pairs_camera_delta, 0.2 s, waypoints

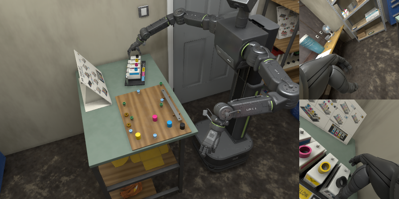R -119 -368 1855, 8 71 70, -100 4 7, 81, tips 12 -11 103, 20 90 104, 5 89 106, -9 34 53, -19 34 48. L 257 230 1034, 7 72 69, 60 -58 55, 39, tips 13 -14 104, 20 -65 105, 5 -65 105, -8 -34 56, -18 -33 50. Base. Camera 1127, -7 -72 -69

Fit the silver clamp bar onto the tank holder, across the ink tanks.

R: position x=+0 y=+0 z=+0 thumb thumb_x=+0 thumb_y=+1 thumb_z=+0 index index_x=+0 index_y=+0 index_z=+0 middle middle_x=+0 middle_y=+0 middle_z=+0 ring ring_x=+0 ring_y=+0 ring_z=+1 little little_x=+0 little_y=+0 little_z=+1 | L: position x=+0 y=+0 z=+0 grip=+1 thumb thumb_x=+0 thumb_y=-1 thumb_z=+0 index index_x=+0 index_y=+1 index_z=+0 middle middle_x=+0 middle_y=+0 middle_z=+0 ring ring_x=+0 ring_y=+0 ring_z=+0 little little_x=+0 little_y=+0 little_z=+0 | base forward=+0 left=+0 turn_left=+0.0
